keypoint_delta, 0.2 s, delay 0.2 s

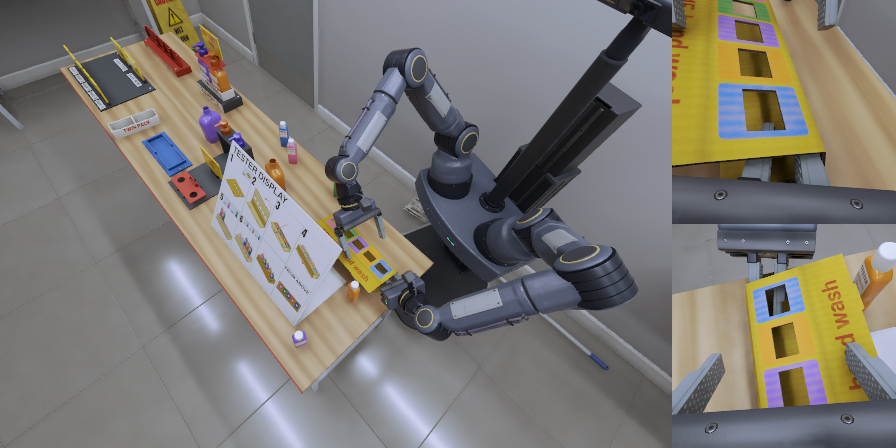R 120 756 399, 34 77 -54, -84 -1 -55, 110. L 182 823 342, -35 53 77, 91 1 41, 17. Base. Camera 841, 4 85 52, 100 -5 0

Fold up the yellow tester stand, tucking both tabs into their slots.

R496508493508498511505502498 L502513504507508497498509493 B500500500
